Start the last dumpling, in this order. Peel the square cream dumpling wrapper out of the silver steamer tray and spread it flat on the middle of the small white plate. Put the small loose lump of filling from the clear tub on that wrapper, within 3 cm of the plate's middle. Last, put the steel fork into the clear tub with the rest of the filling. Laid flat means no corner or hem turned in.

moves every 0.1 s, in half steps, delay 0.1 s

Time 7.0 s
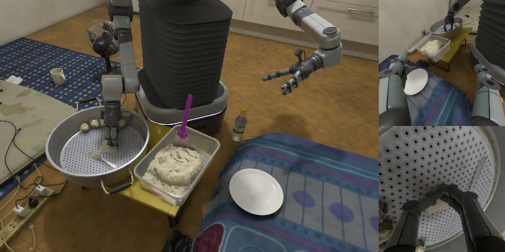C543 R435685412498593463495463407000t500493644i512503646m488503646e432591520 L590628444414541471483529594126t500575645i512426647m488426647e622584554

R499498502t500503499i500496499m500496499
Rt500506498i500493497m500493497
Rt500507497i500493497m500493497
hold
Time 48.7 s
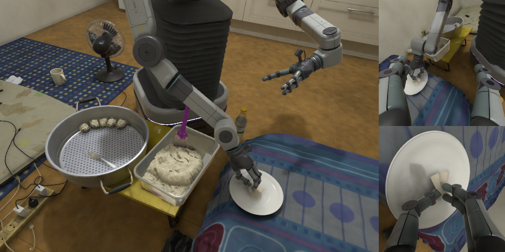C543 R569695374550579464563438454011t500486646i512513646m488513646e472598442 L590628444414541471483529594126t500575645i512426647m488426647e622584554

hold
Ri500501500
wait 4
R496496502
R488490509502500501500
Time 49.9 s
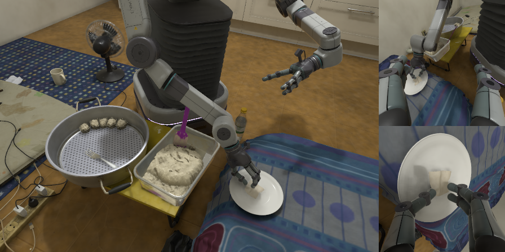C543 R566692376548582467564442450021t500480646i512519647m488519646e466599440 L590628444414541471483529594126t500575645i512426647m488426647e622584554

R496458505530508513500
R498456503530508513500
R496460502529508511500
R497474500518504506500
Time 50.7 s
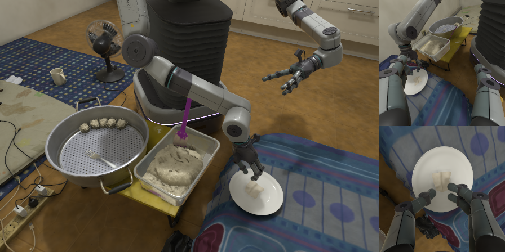C543 R564681377536593490564468431022t500480646i512519647m488519646e466595432 L590628444413541471483529594126t500575645i512426647m488426647e622584554

R500500500501516496500e505502504
R502502501504530491500
R502504501506536489500
R504504501503536490500
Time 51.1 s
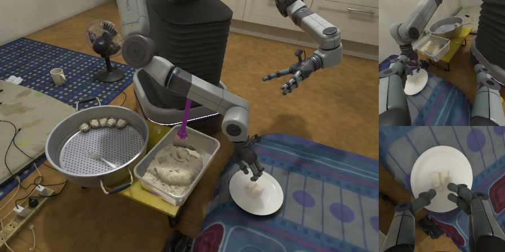C543 R565681377538592487554467423022t500480646i512519647m488519646e466596433 L590628444414541471483529594126t500575645i512426647m488426647e622584554

R503504500503536490500
R503502500504536488500
R504502501504536488500
R503504500503536490500
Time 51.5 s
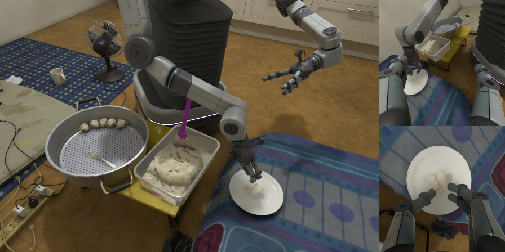C543 R566683376541589479525467409022t500480646i512519647m488519646e467599441 L590628444414541471483529594126t500575645i512426647m488426647e622584554

R502504501503536490500
R503502502503536490500
R504502501504536488500
R503504500504536488500
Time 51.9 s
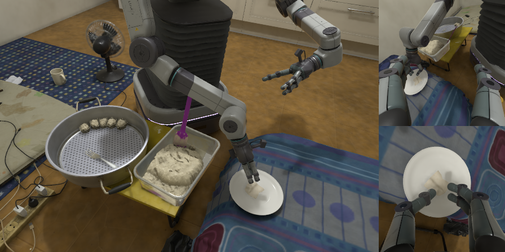C543 R567684376541587471500468405022t500480646i512519647m488519646e470601446 L590628444414541471483529594126t500575645i512426647m488426647e622584554

R503504500503536490500e523502522
R504504501503536490500
R506502499501536488500
R504502501503536490500
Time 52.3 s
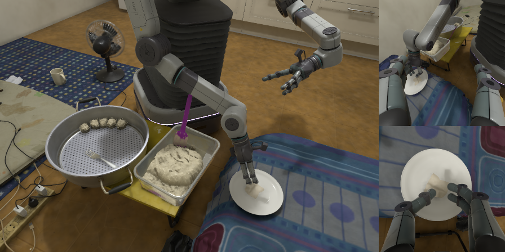C543 R568686376538584461468473409022t500480646i512519647m488519646e476602454 L590628444414541471483529594126t500575645i512426647m488426647e622584554

R503504502504536488500
R503502500503536490500
R503502500503536490500
R504502501504536488500
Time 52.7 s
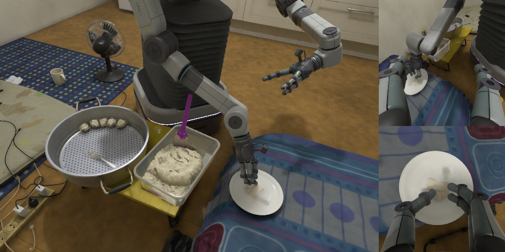C543 R569687375533582454442479421022t500480646i512519647m488519646e482601458 L590628444414541471483529594126t500575645i512426647m488426647e622584554

R502508501503532490500
R503512500503528492500
R503518500501516496500
R500522500
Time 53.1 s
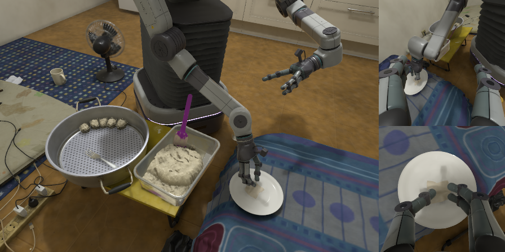C543 R570690375528581449425485436022t500480646i512519647m488519646e488598457 L590628444414541471483529594126t500575645i512426647m488426647e622584554

R497514500
hold
R499496502
hold
hold
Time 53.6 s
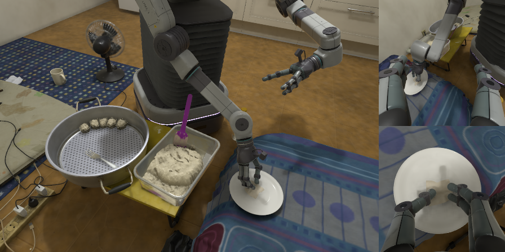C543 R570693375527581448424485436022t500480646i512519647m488519646e489597456 L590628444414541471483529594126t500575645i512426647m488426647e622584554

R499502502498508499500
R500508500498516499500
R500508500498516499500
R500504503498512499500
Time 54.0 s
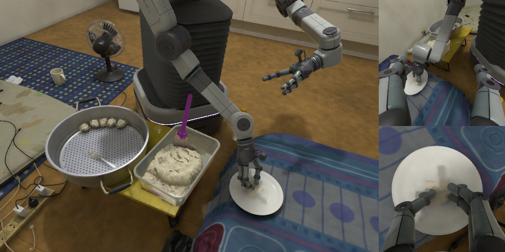C543 R570695375524581446420485442022t500480646i512519647m488519646e493594453 L590628444414541471483529594126t500575645i512426647m488426647e622584554

hold
R497496500
hold
hold
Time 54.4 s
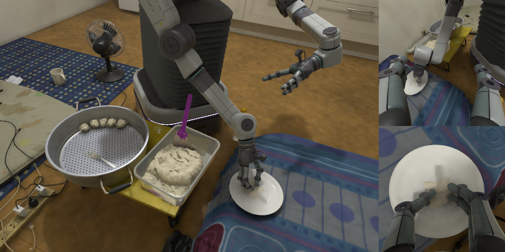C543 R570696375522580444418485446022t500480646i512519647m488519646e495593452 L590628444414541471483529594126t500575645i512426647m488426647e622584554

hold
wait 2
R498492503
hold
hold
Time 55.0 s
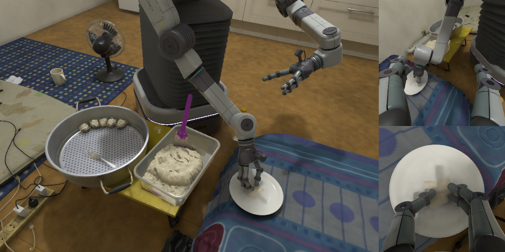C543 R570696375522580445418485445022t500480646i512519647m488519646e494594453 L590628444413541471483529594126t500575645i512426647m488426647e622584554

hold
R497496500
R497498500
R497500500
R499500502
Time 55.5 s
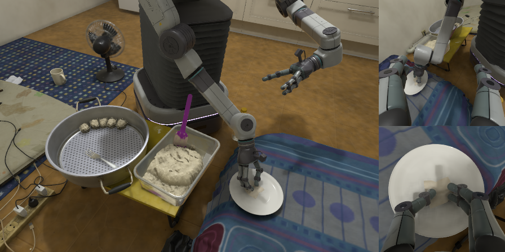C543 R570696375522580444418485445022t500480646i512519647m488519646e495593452 L590628444414541471483529594126t500575645i512426647m488426647e622584554

R499500502
R499500502
R496502502
R495494504
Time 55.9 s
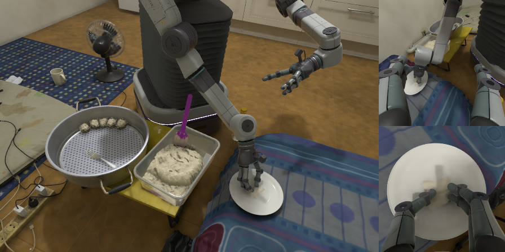C543 R570697375522580444418485445021t500481645i512519647m488519646e498590450 L590628444414541471483529594126t500575645i512426647m488426647e622584554

hold
hold
Rm500499501
hold
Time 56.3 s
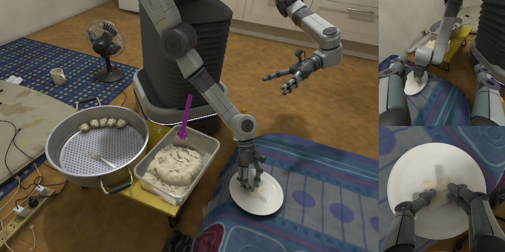C543 R570697375522580445418485445021t500481645i512519647m488519646e496592451 L590628444413541471483529594126t500575645i512426647m488426647e622584554

R497494500
hold
R498496503497500500500
hold
hold
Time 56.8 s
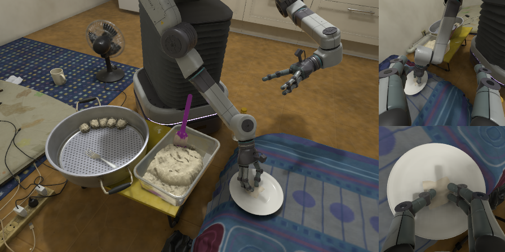C543 R570697375522580443418484446021t500480646i512519647m488518647e497591451 L590628444414541471483529594126t500575645i512426647m488426647e622584554

hold
R496496502501500498500t500495500i500505500m500506500
R493498500502502497500t500494500m500507499
R491498498502502497500m500508500
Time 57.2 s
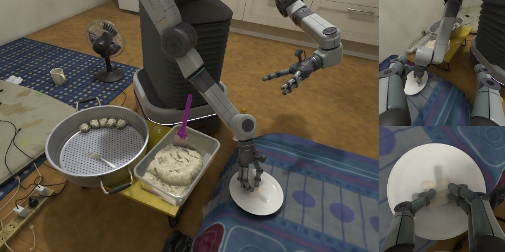C543 R570697375522580444417484446025t500479645i512521647m488520647e497592451 L590628444414541471483529594126t500575645i512426647m488426647e622584554

R491496498504500495500t500495500i500502500m500505500
R493496500m500501500
Rt500496501m500499500
Rt500498501
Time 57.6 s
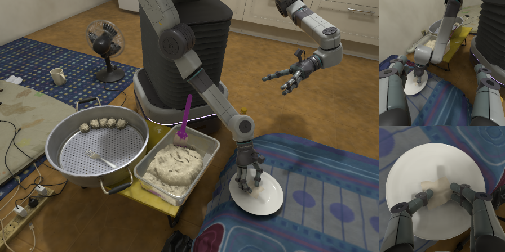C543 R569697374524580445417487446033t500474645i512523647m488525646e494593451 L590628444414541471483529594126t500575645i512426647m488426647e622584554

Rt500501500i500498500
Rt500505499i500496499m500496499
Ri500513501m500514501
Ri500513501m500515501
Ri500513500m500517501
Ri500510499m500516500
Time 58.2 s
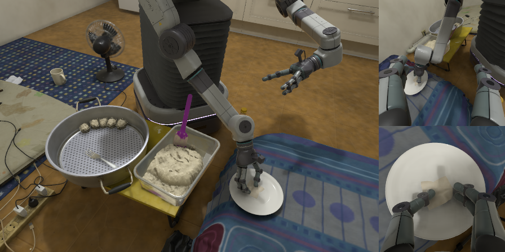C543 R569697375524580445417487446040t500479644i512534647m488537647e494593451 L590628444413541471483529594126t500575645i512426647m488426647e622584554

Rm500515499
Rm500503499
Rm500496500
Rm500493500
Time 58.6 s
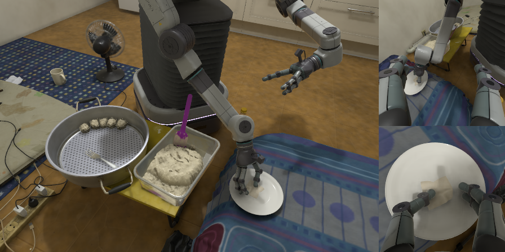C543 R569697374524580445417487446047t500479644i512541647m488546647e494593451 L590628444414541471483529594126t500575645i512426647m488426647e622584554

hold
hold
hold
R499490502t500502501i500494500m500495500
R499484502i500489500m500490500
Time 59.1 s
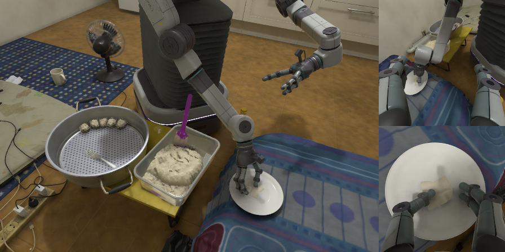C543 R569697374524580445417487446045t500479644i512541646m488542647e494593452 L590628444414541471483529594126t500575645i512426647m488426647e622584554

R500486503498496503500i500488500m500488500
R502490501495492506500i500488500m500488500
R504496501496494505500i500488500m500488500
R502502501i500489500m500488500
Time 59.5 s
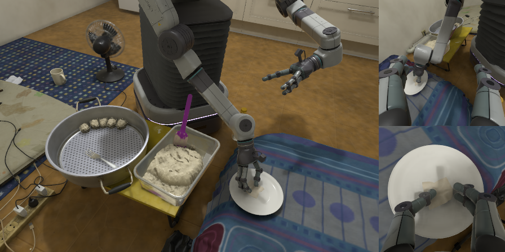C543 R570696375523580445419484444032t500481645i512529647m488530647e494594452 L590628444414541471483529594126t500575645i512426647m488426647e622584554

Rt500506498i500497499m500496499
R497496500t500500501i500499500m500498500
Rt500501500i500498500m500498500
Rt500505498i500493498m500493498
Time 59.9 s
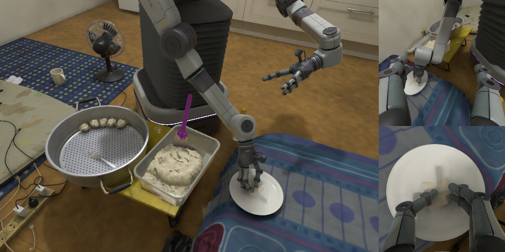C543 R570697374523580444420483443020t500484645i512521646m488521646e496592450 L590628444414541471483529594126t500575645i512426647m488426647e622584554

Rt500498500i500498500m500497500
hold
R498498503
R498504503
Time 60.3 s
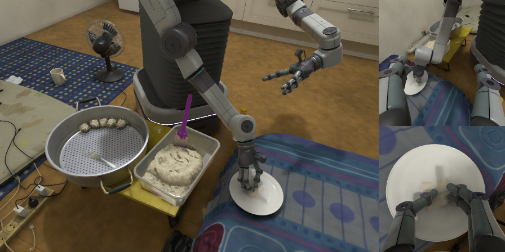C543 R570697374523580444420483443018t500483645i512517646m488518646e496592450 L590628444414541471483529594126t500575645i512426647m488426647e622584554

R496506502
hold
R490502503t500498501
Rt500499501i500499500
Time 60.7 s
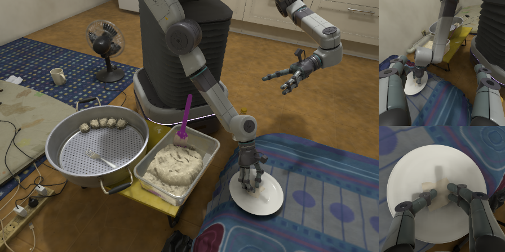C543 R571697374523579444420483443019t500482645i512518646m488519646e501587448 L589628444414541471483529594126t500575645i512426647m488426647e622584554

Rt500503499i500497499m500497499
Rt500504499i500496499m500496499
Rt500503499
R492500504t500496501i500502501m500499501
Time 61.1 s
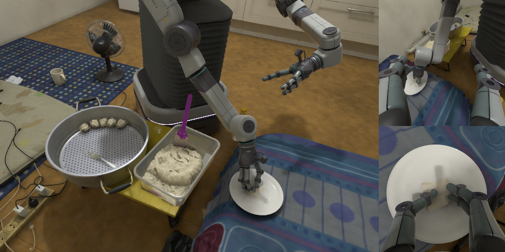C543 R571698374523580444420483443015t500485644i512515646m488519645e499589448 L590628444413541471483529594126t500575645i512426647m488426647e622584554

hold
Rt500495502i500505501m500501502
R490500503501498498500t500493501i500505500m500503501
R490502503503496500500t500492501i500504500m500503501
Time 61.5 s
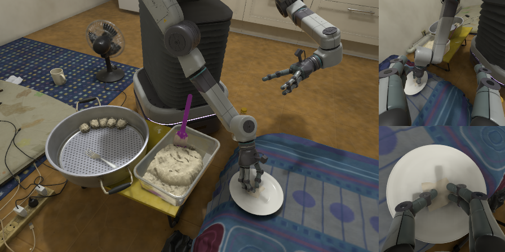C543 R571697374523580444420483443019t500483645i512518647m488519646e498590449 L590628444414541471483529594126t500575645i512426647m488426647e622584554

R489502502502494501500t500492502m500504502
R489500502500494500500t500492502
Rt500492502m500504502
Rt500492502m500504501
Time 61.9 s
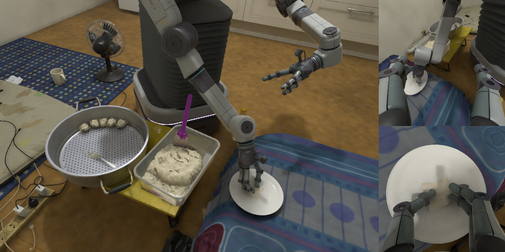C543 R571697374525580445422483440025t500479645i512521647m488520647e496592450 L590628444414541471483529594126t500575645i512426647m488426647e622584554

Rm500504501
hold
Rt500492502
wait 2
Rt500492503
R491502506m500501500
hold
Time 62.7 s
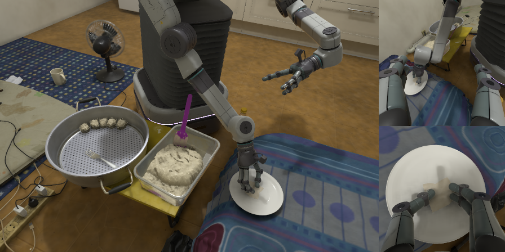C543 R571697374526580445422484440027t500478645i512521647m488523647e496592450 L590628444414541471483529594126t500575645i512426647m488426647e622584554

Rt500491503m500499500
R492502504502500501500m500498499
hold
hold
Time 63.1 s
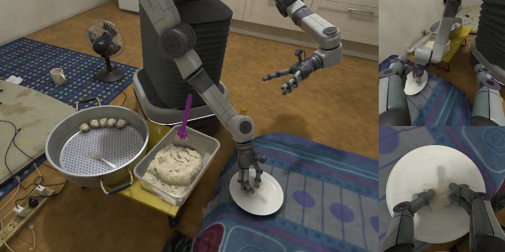C543 R570697374526580446422484439027t500478645i512521647m488522647e495592450 L590628444414541471483529594126t500575645i512426647m488426647e622584554

hold
Rt500490502
R492502504500500500500
hold
hold
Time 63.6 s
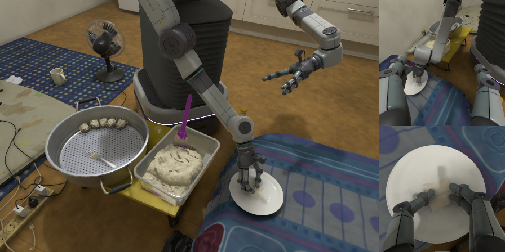C543 R570697374527580446422485439027t500478645i512521647m488522646e495592450 L590628444414541471483529594126t500575645i512426647m488426647e622584554

R496488505500500500500
R494480505502500501500
Rt500496501
R494490501t500505499
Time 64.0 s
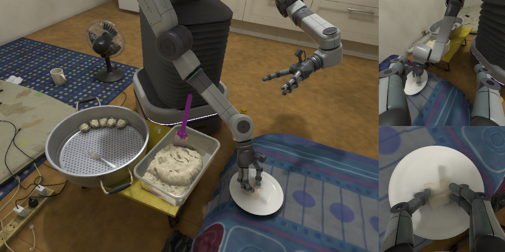C543 R570695374527580447422485439036t500469647i512521647m488522646e492595453 L590628444414541471483529594126t500575645i512426647m488426647e622584554

R496494502t500508498
hold
R497496500500498500500t500505499i500497500m500498500
R491496498500488500500t500506500i500495500m500495500
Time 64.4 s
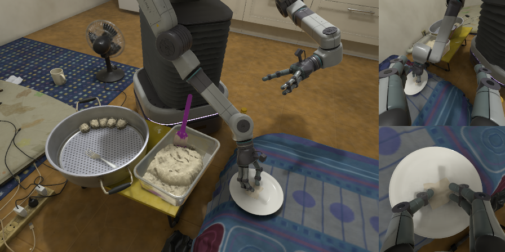C543 R570695374526580446422485439028t500476646i512521647m488522646e492595454 L590628444414541471483529594126t500575645i512426647m488426647e622584554

R488494496500480497500
R490494497500484497500t500501500i500499500m500499500
Rt500506498i500496499m500496499
Rt500502500i500499500m500498500
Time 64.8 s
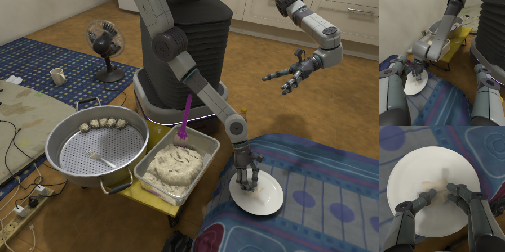C543 R568695373533580449429485431019t500482645i512517646m488517646e488598455 L590628444414541471483529594126t500575645i512426647m488426647e622584554

Rt500503499i500498499
Rt500506498i500495499m500496499
Rt500499500i500500501m500500501
R499498502i500502501m500501500
hold
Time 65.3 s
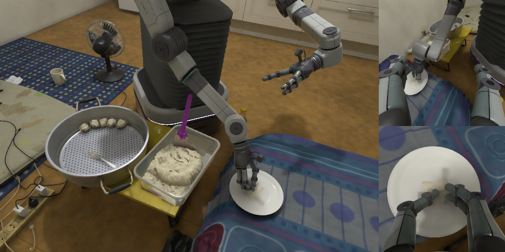C543 R568695373533580449429485431012t500485644i512514646m488515646e488598455 L590628444414541471483529594126t500575645i512426647m488426647e622584554

Rm500501500
hold
hold
R499502502t500498501i500502500m500502500
R499506502
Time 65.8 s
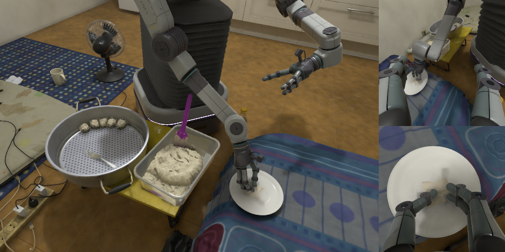C543 R568695373533580449429485431016t500483645i512516647m488516646e488597454 L590628444414541471483529594126t500575645i512426647m488426647e622584554

R500504500
R500502503
R499500502
hold
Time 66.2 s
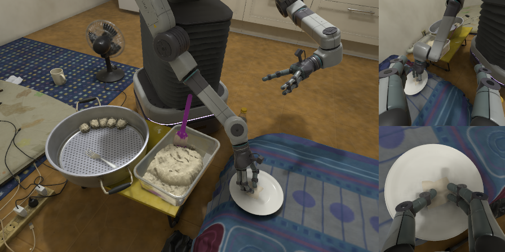C543 R569697373533580449429485431020t500481646i512518647m488518646e490596453 L590628444414541471483529594126t500575645i512426647m488426647e622584554

hold
hold
hold
R498498503m500500501
R498500503
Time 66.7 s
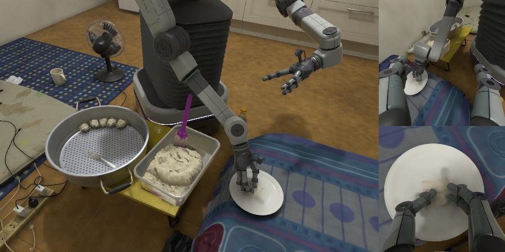C543 R569697373533580449429485431020t500481646i512518647m488518646e490596453 L590628444414541471483529594126t500575645i512426647m488426647e622584554

R496502502
hold
hold
hold
R496502502503500500500t500497500i500502500m500502501
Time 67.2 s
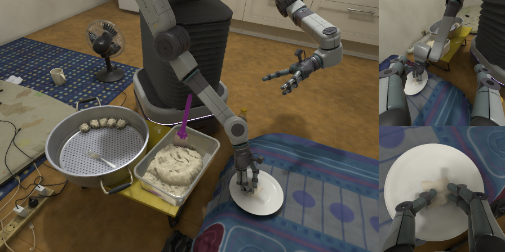C543 R569697373532580449429485431020t500481646i512518647m488518646e490596452 L590628444414541471483529594126t500575645i512426647m488426647e622584554

R494500501m500503501
R494500501502502497500t500497500m500503501
R493500500t500498500m500503501
R493500500501502498500
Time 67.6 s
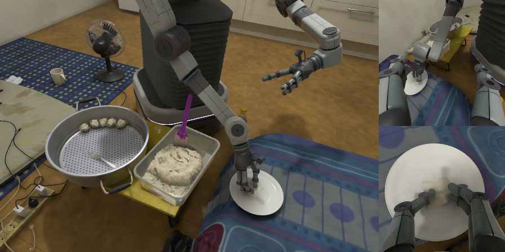C543 R569697373533580450428486431024t500479646i512520647m488519646e490596453 L590628444413541471483529594126t500575645i512426647m488426647e622584554

Rm500504501
Rt500501500
hold
Rm500505502
R493502500t500498500i500502500m500508502
R493504500
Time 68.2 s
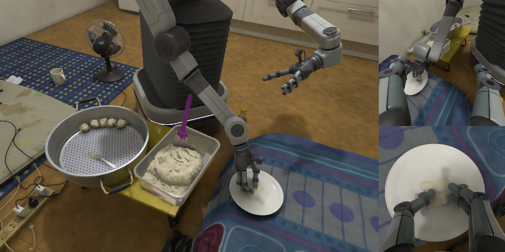C543 R569697373533580450428487432023t500479646i512520647m488519646e490596453 L590628444414541471483529594126t500575645i512426647m488426647e622584554

R493506500m500509502
R491508498502502501500t500498500m500509502
Rm500509503
R488508499501502498500t500497501m500509503
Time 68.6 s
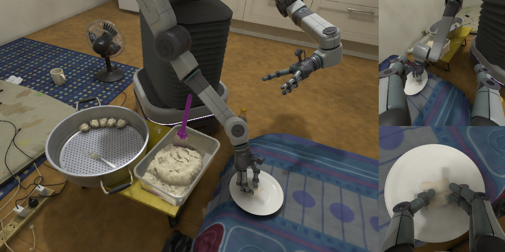C543 R569697373532580450428487432026t500478645i512522647m488520645e492595451 L590628444414541471483529594126t500575645i512426647m488426647e622584554

Rm500510503
Rt500497501
Rm500511504
Rt500496501
Rm500512504
R489506502t500492501i500504500m500516504
Rt500492501m500517504
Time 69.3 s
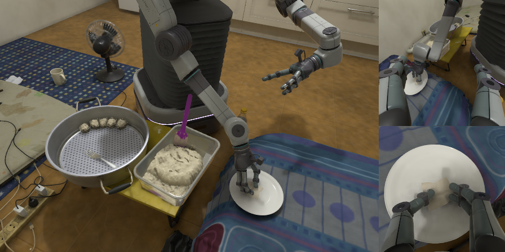C543 R569697373533580450427487433027t500477645i512522647m488521646e491595451 L590628444414541471483529594126t500575645i512426647m488426647e622585554

R489504502t500492501m500517503
hold
R492506504503500500500
Rt500497501i500498500m500502500
